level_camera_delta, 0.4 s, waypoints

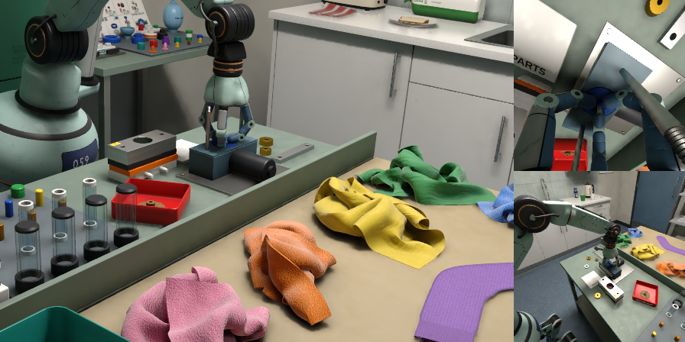R -35 512 1470, 0 100 -1, 81 -1 -58, 12, tips 0 -14 132, 12 7 132, -13 6 132. Base. Camera 570, 2 36 93, 100 -6 0

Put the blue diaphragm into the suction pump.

R500500500500500500501t500499500i501501500m499501500 B500500500
